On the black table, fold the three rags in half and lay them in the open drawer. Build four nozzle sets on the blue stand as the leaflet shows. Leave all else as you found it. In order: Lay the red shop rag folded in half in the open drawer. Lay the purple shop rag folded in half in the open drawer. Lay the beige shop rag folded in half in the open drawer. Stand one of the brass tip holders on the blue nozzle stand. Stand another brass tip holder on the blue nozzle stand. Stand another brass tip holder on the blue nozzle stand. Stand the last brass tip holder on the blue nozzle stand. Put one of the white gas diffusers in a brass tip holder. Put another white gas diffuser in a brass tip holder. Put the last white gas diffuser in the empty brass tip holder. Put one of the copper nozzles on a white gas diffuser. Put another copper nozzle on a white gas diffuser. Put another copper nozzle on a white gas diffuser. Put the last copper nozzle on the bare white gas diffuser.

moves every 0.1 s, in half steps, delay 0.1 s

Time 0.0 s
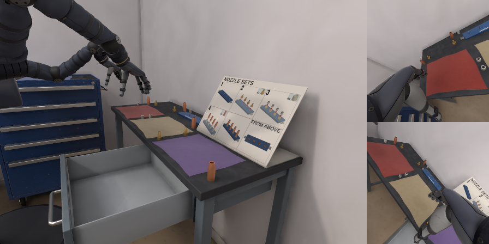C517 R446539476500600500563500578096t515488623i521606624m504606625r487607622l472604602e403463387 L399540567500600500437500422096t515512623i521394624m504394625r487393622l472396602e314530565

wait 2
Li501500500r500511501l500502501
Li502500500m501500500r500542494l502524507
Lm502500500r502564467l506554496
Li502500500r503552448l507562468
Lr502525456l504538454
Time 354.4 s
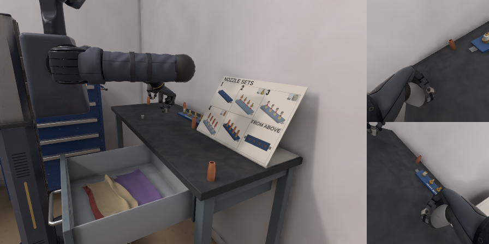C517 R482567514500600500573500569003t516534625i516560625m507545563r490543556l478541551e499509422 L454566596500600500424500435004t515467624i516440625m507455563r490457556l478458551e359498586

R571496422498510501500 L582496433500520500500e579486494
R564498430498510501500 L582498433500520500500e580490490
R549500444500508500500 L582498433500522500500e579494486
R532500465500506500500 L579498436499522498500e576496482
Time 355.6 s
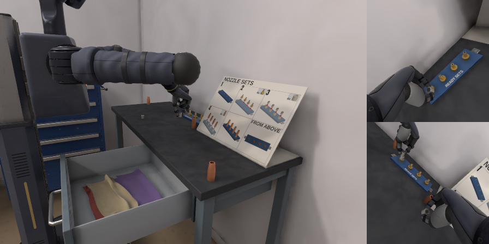C517 R498566495500600500579500562003t516534625i516560625m507545563r490543556l478541551e500509402 L504567556500600500405500469004t515467624i516440625m507455563r490457556l478458551e406499569

R500498500 L542512479499506498500
L528510487499504498500
L514508492
L508504498
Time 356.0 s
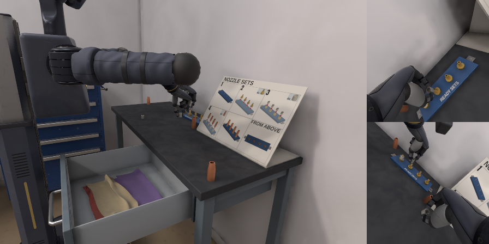C517 R498566495500600500579500562003t516534625i516560625m507545563r490543556l478541551e500509402 L512569552500600500404500474004t515467624i516440625m507455563r490457556l478458551e412502565

hold
hold
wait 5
L499502502
L499504502
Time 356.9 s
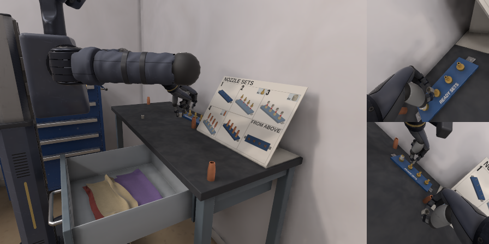C517 R498566495500600500579500562003t516534625i516560625m507545563r490543556l478541551e500509402 L512570552500600500404500474004t515467624i516440625m507455563r490457556l478458551e412502565

L498508501
L500508500
L500508500
L500506500
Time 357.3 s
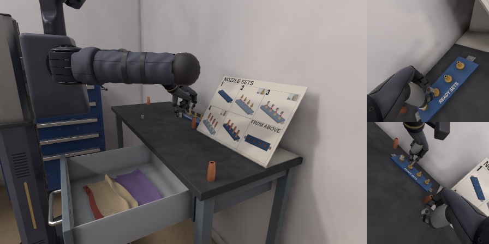C517 R498566495500600500579500562003t516534625i516560625m507545563r490543556l478541551e500509402 L512571552500600500404500473004t515467624i516440625m507455563r490457556l478458551e413503565

hold
hold
hold
L500506500
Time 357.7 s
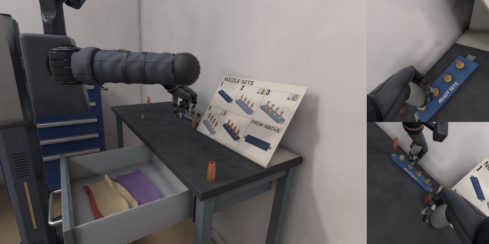C517 R498566495500600500579500562003t516534625i516560625m507545563r490543556l478541551e500509402 L512572552500600500404500473004t515467624i516440625m507455563r490457556l478458551e413504565

L500512500
L500516500
L500516500
L498516499
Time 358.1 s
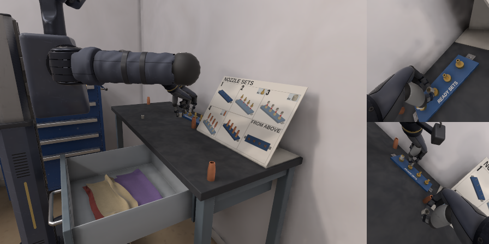C517 R498566495500600500579500562003t516534625i516560625m507545563r490543556l478541551e500509402 L512574552500600500404500473004t515467624i516440625m507455563r490457556l478458551e413505565

L498514499
L500510500
L500506500
hold
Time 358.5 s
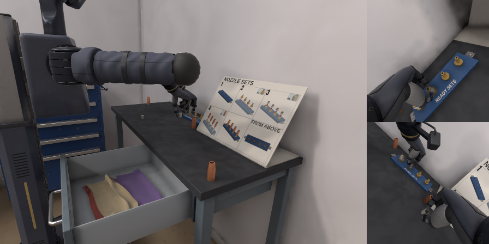C517 R498566495500600500579500562003t516534625i516560625m507545563r490543556l478541551e500509402 L512577552500600500404500473004t515467624i516440625m507455563r490457556l478458551e413507565

L500502500
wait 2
Lt500492498i501507498
L500500500t500497499i500502499
Lt500501500i500499500
Lt500502500i500498500
Lt500503500i500497500
Lt500504500i500496500
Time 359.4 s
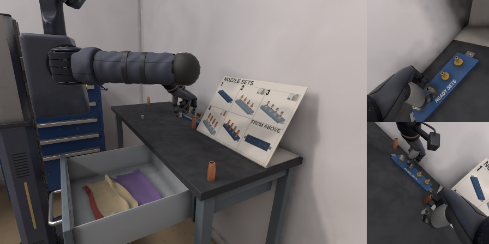C517 R498566495500600500579500562003t516534625i516560625m507545563r490543556l478541551e500509402 L512577552500600500404500474007t515469624i516438625m507455563r490457556l478458551e413507565

Lt500509500i499491500m500501505r500502504l500501504
Lm500501504r500501504l500501503
Lm500502508r500502507l501502506
L500498500i500498500m500500506l500501503
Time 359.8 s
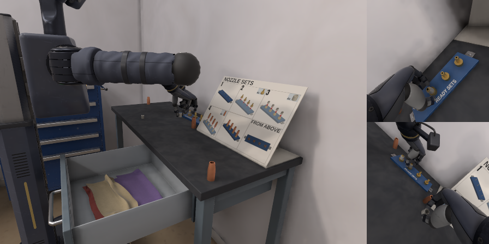C517 R498566495500600500579500562003t516534625i516560625m507545563r490543556l478541551e500509402 L512577552500600500404500473019t515477624i515429625m507457568r490459560l478460555e413507565

L500488500m499500506r500500504l500500503e498488501
L500474500m500500502r500500502l500500502e500482500
L500462500500498500500m500500502r500500502e496478501
L496460501500496500500e494474502
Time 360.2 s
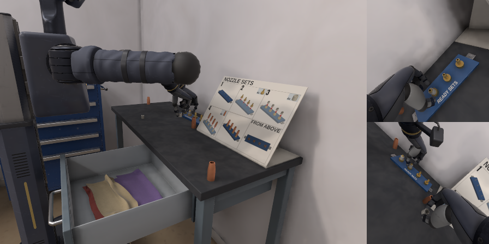C517 R498566495500600500579500562003t516534625i516560625m507545563r490543556l478541551e500509402 L512573552500600500404500473020t515478624i515428625m507457573r490459564l478460558e413504565

L484456519500492500500r500500502l501500501e479472514
L463464539500488500500e461472527
L443470558500486500500
L432476571500486500500
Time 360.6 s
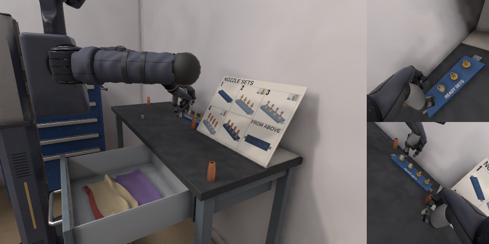C517 R498566495500600500579500562003t516534625i516560625m507545563r490543556l478541551e500509402 L506565559501600500406501466020t515478624i515428625m507457574r490459566l479460559e406498570

L431484576498484501500
L432492573499484502500
R508500508500502500500 L430496572501482502500e435490529
R518498520500504500500 L428496574501480502500e432490526
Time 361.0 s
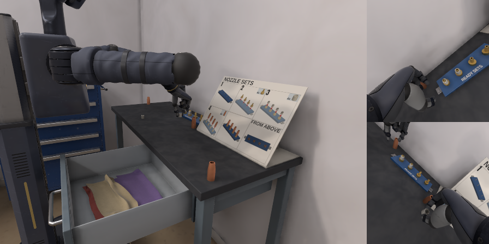C517 R499566497500600500579500561003t516534625i516560625m507545563r490543556l478541551e500509402 L489562578500600500412500453020t515478624i515428625m507457574r490459566l479460559e391496578

R528498536500506500500 L426498579500480500500e430496524
R535498547500508500500 L422500582500482500500e429502522
R540498552500508500500 L421498585500482500500e428502519
R542498551499510498500 L423498584501480502500e431502514
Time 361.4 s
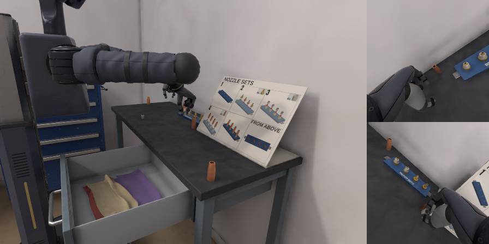C517 R506566505499600500582501557003t516534625i516560625m507545563r490543556l478541551e500509411 L475562593501600500418501442020t515478624i515428625m507457574r490459566l479460559e375496583

R542498549501510498500 L422498582501480502500e435506511
R544500549502510499500 L424498582500480500500e438506508
R546504550500510500500 L426498581500480500500e441506505
R548506551500512500500 L431498576500480500500e451504502
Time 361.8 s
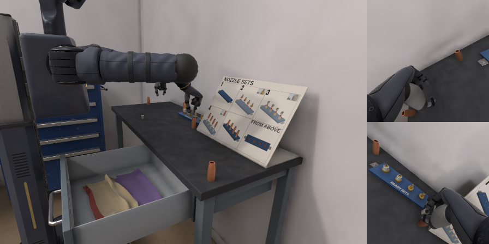C517 R516566515499600500586501551003t516534625i516560625m507545563r490543556l478541551e499509422 L459561611501600500428500431020t515478624i515428625m507457574r490459566l479460559e362497585

R547510546501512498500 L434500571501482502500
R543512538501510498500 L439502567501482502500
R535512530502508499500 L444504562500482500500
R526512522500506500500 L445510560500484500500
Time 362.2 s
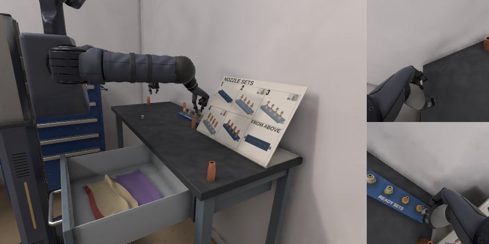C517 R525568524499600500590500544003t516534625i516560625m507545563r490543556l478541551e497511432 L446562626500600500438500422020t515478624i515428625m507457574r490459566l479460559e354499586

R516512514 L451522556500488500500
R508508508 L457534548500490500500
R503504503 L471538532500492500500
R502500499501502498500 L487538514502494499500e507506502
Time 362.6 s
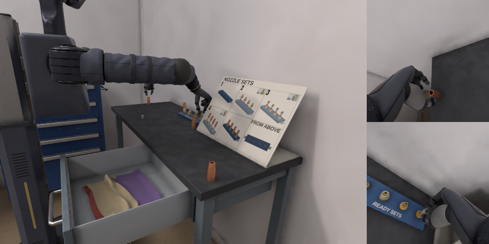C517 R527570526500600500590501543003t516534625i516560625m507545563r490543556l478541551e496513435 L437568636500600499444499417020t515478624i515428625m507457574r490459566l479460559e350502586

L499538502
R501500498500500500500 L501538498
L499534498
L500526500
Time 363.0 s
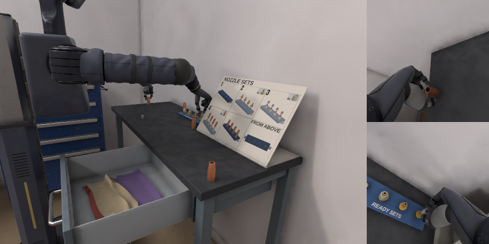C517 R527570526500600500590500543003t516534625i516560625m507545563r490543556l478541551e496513435 L437577637501600500445500416020t515478624i515428625m507457574r490459566l479460559e352504586

L500514500
L500504500
hold
hold
R498502501
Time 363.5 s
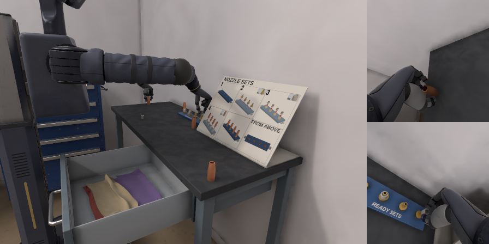C517 R527570526500600500590500543003t516534625i516560625m507545563r490543556l478541551e496513435 L437578637501600500445500416020t515478624i515428625m507457574r490459566l479460559e353505586

R498504501
R498506501
R500506500
R500508500
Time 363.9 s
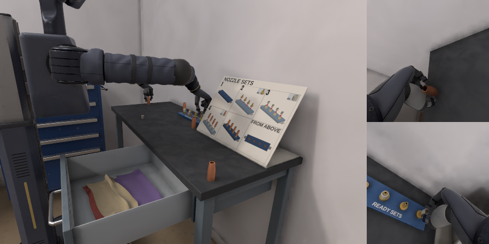C517 R527571526500600500590500543003t516534625i516560625m507545563r490543556l478541551e496513435 L437578637501600500445500416020t515478624i515428625m507457574r490459566l479460559e353505586

R500508500
hold
hold
hold
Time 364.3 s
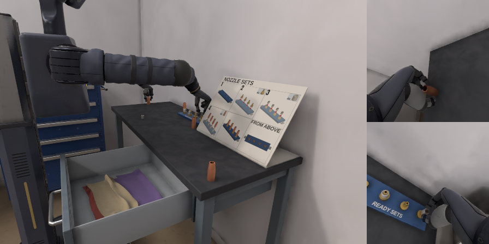C517 R527572526500600500590500543003t516534625i516560625m507545563r490543556l478541551e496514435 L437578637501600500445500416020t515478624i515428625m507457574r490459566l479460559e353505586

R500506500e499496498
R500512500
R500514500
R500514500
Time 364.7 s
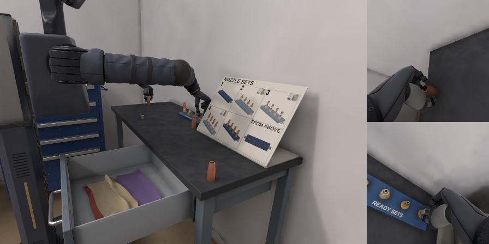C517 R527574526500600500590500543003t516534625i516560625m507545563r490543556l478541551e496514435 L437578637501600500445500416020t515478624i515428625m507457574r490459566l479460559e353505586

R500514500
R499512498
R499510498
R500506500
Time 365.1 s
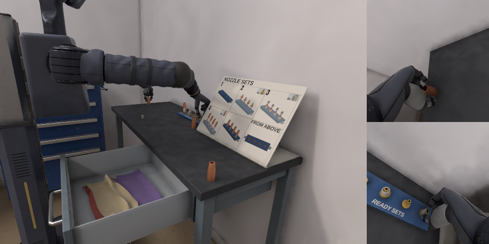C517 R527577526500600500590500543003t516534625i516560625m507545563r490543556l478541551e496516435 L437578637501600500445500416020t515478624i515428625m507457574r490459566l479460559e353505586

R500504500
R500502500
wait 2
Rt501506498i501495498
Rt500501500i500500501
R500500500t500498500i500501500
Rt500497500i500502500
Rt500496500i500503499
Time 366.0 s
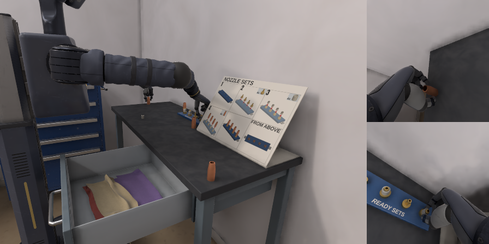C517 R527577526500600500590500543006t516532625i516562626m507545563r490543556l478541551e496516436 L437578637501600500445500416020t515478624i515428625m507457574r490459566l479460559e353505586

Rt500493500i499507500m500500502r500499502l500499502
Rt500495500i499505500m500500504r500497503l500499504
Rm500500506r500498506l500499503
Rr500499504l501499505
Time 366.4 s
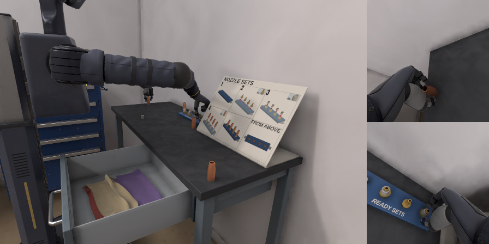C517 R527577526500600500590500543015t516526625i515568625m507545567r490540559l478540554e496516436 L437578637501600500445500416020t515478624i515428625m507457574r490459566l479460559e353505586

Rm499499507r500500503l501499504
Rm499498504r500500502l501499504
Rm500499504r500500502l500500502
Rm500500502r500500502
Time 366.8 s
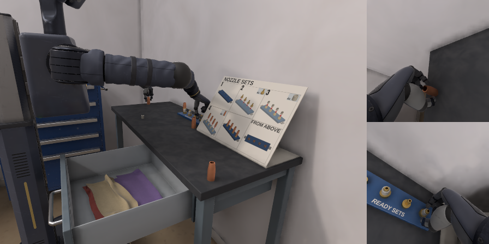C517 R527577526500600500590500543015t516526625i515568625m506543574r490540564l478539559e496516436 L437578637501600500445500416020t515478624i515428625m507457574r490459566l479460559e353505586

Rr500500502l500500501
Rr500500502
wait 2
R500488500
R500474500500498500500
R499462498500496500500
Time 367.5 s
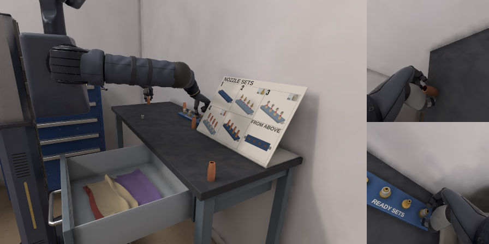C517 R527575526500600500590500543015t516526625i515568625m506543574r490540566l479539560e496515435 L437578637501600500445500416020t515478624i515428625m507457574r490459566l479460559e353505586

R493460498500494500500
R465466501500492500500e504478491
R436472506500488500500e503476495
R413482508500484500500
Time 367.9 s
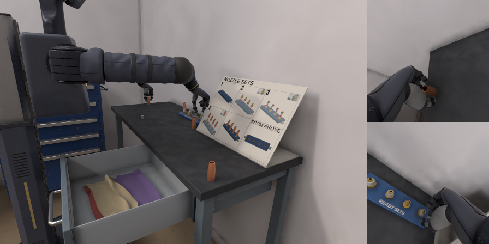C517 R520567527500600500587500549015t516526625i515568625m506543574r490540566l479539560e497510434 L437578637501600500445500416020t515478624i515428625m507457574r490459566l479460559e353505586

R404490511500484500500
R400496512501484502500
R396502515501482502500
R393504517498482501500e489496530
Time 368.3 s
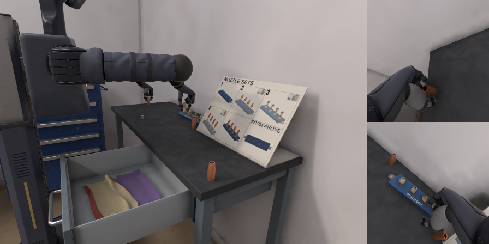C517 R499566530500600501581499559015t516526625i515568625m506543574r490540566l479539560e496510435 L437578637501600500445500416020t515478624i515428625m507457574r490459566l479460559e352505586

R392504520498484501500e485494539
R390506522500484500500e481500540
R390508522500482500500e480506542
R394508521500482500500e476504550
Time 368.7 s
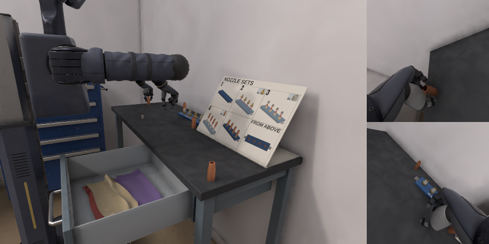C517 R476567535501600500573499569015t516526625i515568625m506543574r490540566l479539560e492510444 L437578637501600500445500416020t515478624i515428625m507457574r490459566l479460559e353505586

R398510520501484502500
R406510518499484502500
R411510517498484501500
R419518513500484500500
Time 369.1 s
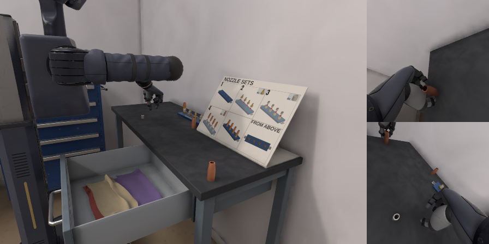C517 R455570539500600500564500577015t516526625i515568625m506543574r490540566l479539560e487512454 L437578637501600500445500416020t515478624i515428625m507457574r490459566l479460559e352505586

R428526510500486500500
R448532507500490500500e481530522
R469536506500494500500e486548510
R486538502e493556498
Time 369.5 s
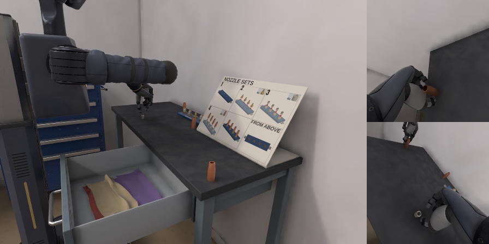C517 R444576541500600500558500582015t516526625i515568625m506543574r490540566l479539560e482518460 L437578637501600500445500416020t515478624i515428625m507457574r490459566l479460559e352505586

R496538499e494558493
R502528499e496548491
R502520499e496534493
Re498520494
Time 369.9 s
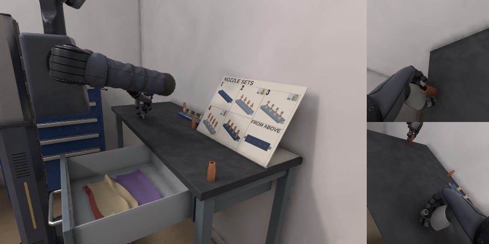C517 R443582541500600499557500582015t516526625i515568625m506543574r490540566l479539560e481528458 L437578637501600500445500416020t515478624i515428625m507457574r490459566l479460559e353505586

R500504500
hold
hold
Rt499505500i500496500
Rt499506500i500495500
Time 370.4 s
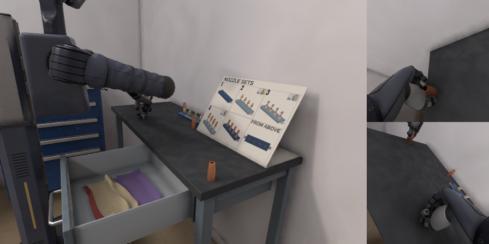C517 R444583541500600500557500582015t516526625i515568625m506543574r490540566l479539560e481529458 L437578637501600500445500416020t515478624i515428625m507457574r490459566l479460559e353505586

R498500501i500495500e499512496
Rt500505500i500494500
Rt500505500i500494500
Rt500505500i500494500
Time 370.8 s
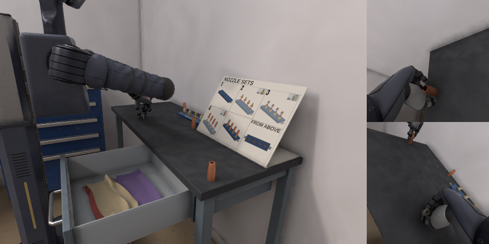C517 R443583542500600500557500582005t515532625i515562626m506543574r490540566l479539560e480531458 L437578637501600500445500416020t515478624i515428625m507457574r490459566l479460559e353505586

Rt501503499i501496499
Rt501508497i501492497m500500498r500500499l500500498
Rt501512495i502489495m500500497r500500497l501500497
Ri502489496
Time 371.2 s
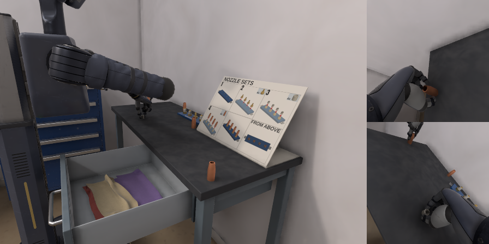C517 R443583542500600500557500582003t515533624i516560625m506544573r490540564l479539558e480531458 L437578637501600500445500416020t515478624i515428625m507457574r490459566l479460559e353505586

Rt501513496i502488496m500500497r500500497l501501497
Rm500500497r500500497
Rm500500497l500500498
Rt502512497m500500497r500500497l500500498
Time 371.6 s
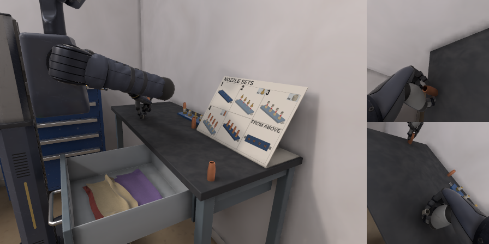C517 R443583541500600500557500582003t515534624i516560625m506544570r491540561l479540555e480531458 L437578637501600500445500416020t515478624i515428625m507457574r490459566l479460559e353505586

hold
Rm500500497r500501497l500501498
hold
Rm500500497l500501498
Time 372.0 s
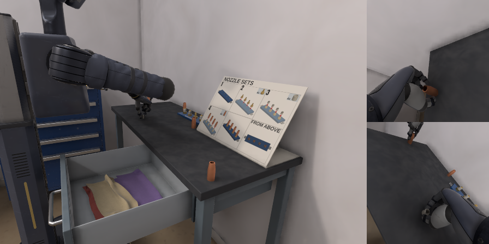C517 R443583541500600500557500582003t515534624i516560625m506544566r491541558l479541553e480531458 L437578637501600500445500416020t515478624i515428625m507457574r490459566l479460559e353505586

Rm500500497r499501499
R500498500
R500490500
R499480498m500501499r500501499l500501499
R501470498
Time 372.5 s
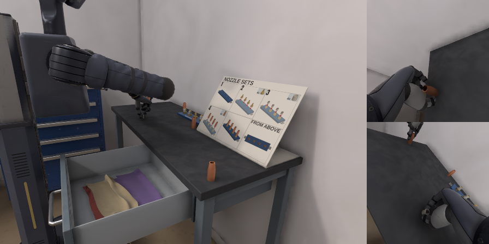C517 R443582542500600500557500582003t515534624i516560625m507544563r490541557l478541552e481530458 L437578637501600500445500416020t515478624i515428625m507457574r490459566l479460559e353505586

R506462498
R525458500501504502500
R547458498500508500500
R565466497500510500500
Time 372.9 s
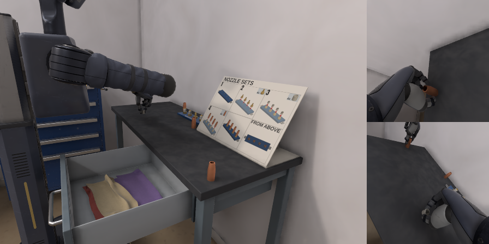C517 R447574541500600500559500581004t515534624i516560625m507545563r490542556l478542551e483526456 L437578637501600500445500416020t515478624i515428625m507457574r490459566l479460559e353505586

R574476497500512500500
R580484498500514500500e524484471
R586488496500516500500e522486472
R592490497500516500500e520488472
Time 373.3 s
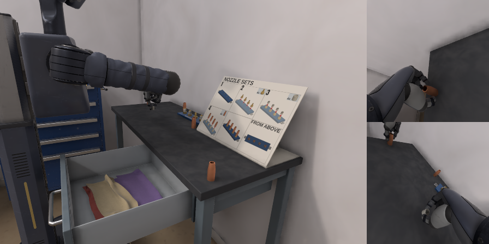C517 R463569540500600500566500575003t515534624i516560625m507545563r490542556l478542551e488523450 L437578637501600500445500416020t515478624i515428625m507457574r490459566l479460559e353505586

R598492497500516500500e518492473
R601494499502516499500e516490475
R603494498502518499500
R601494499499518498500
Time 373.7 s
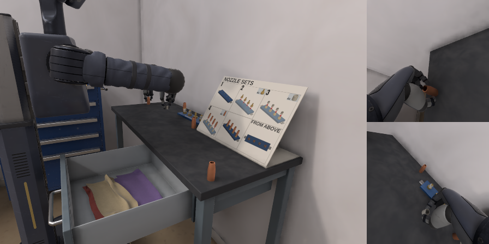C517 R484567540500600500575500566003t515534624i516560625m507545563r490542556l478542551e491521445 L437578637501600500445500416020t515478624i515428625m507457574r490459566l479460559e352505586

R595496500499516498500
R591498499500516500500
R586502498500516500500
R579506500502514499500
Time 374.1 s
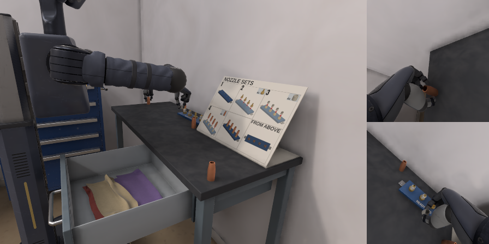C517 R504567539499600500582501557003t515534624i516560625m507545563r490542556l478542551e492521444 L437578637501600500445500416020t515478624i515428625m507457574r490459566l479460559e352505586

R568508501501512498500e498496507
R554510500
R537510501499504498500
R521510501500502500500
